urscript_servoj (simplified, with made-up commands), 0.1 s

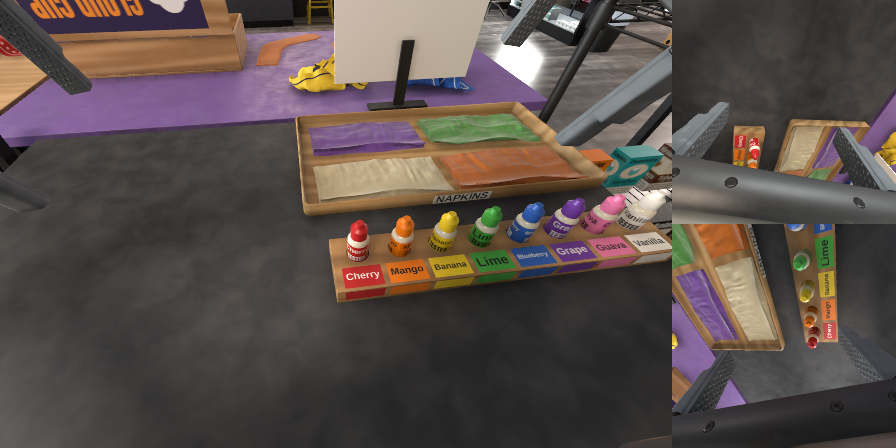R joints 106 63 -59 122 -69 106 -25, 346 -222 271, 30 18 -94, -95 0 -31, 109. L joints 111 57 -68 123 -69 101 -20, 348 181 251, 26 -18 -95, 97 -1 26, 110. Torso joints 296. Base. Head -8 48. Camera 118 -11 367, 66 -9 -74, -14 -99 0
right: servoj([1.8536, 1.0911, -1.0230, 2.1255, -1.2073, 1.8564, -0.4439])
right: rq_move(2)
left: servoj([1.9334, 0.9965, -1.1945, 2.1388, -1.1997, 1.7567, -0.3543])
left: rq_move(0)
set_torso([0.296])
set_base([0.000, 0.000, 0.0000])
set_head([-0.1383, 0.8373])

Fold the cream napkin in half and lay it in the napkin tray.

halt
